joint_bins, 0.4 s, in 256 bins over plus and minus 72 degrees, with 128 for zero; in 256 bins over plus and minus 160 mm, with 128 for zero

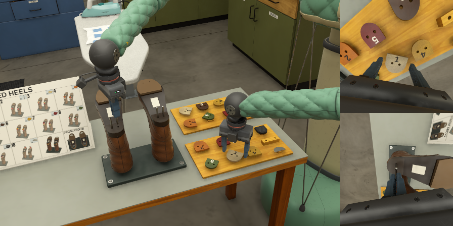R joints 77 25 -86 58 -100 82 -142, 1009 -197 279, 0 0 -100, -8 -100 0, 5. L joints 64 26 -104 96 -118 69 -77, 655 8 42, -1 1 -100, -42 91 1, 72. Torso joints 884. Base. Camera 1377 656 886, -46 -68 -57, -80 60 -7

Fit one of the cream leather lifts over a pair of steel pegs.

127 127 128 126 128 126 127 0 127 128 128 127 127 127 128 167 128 128 128 128
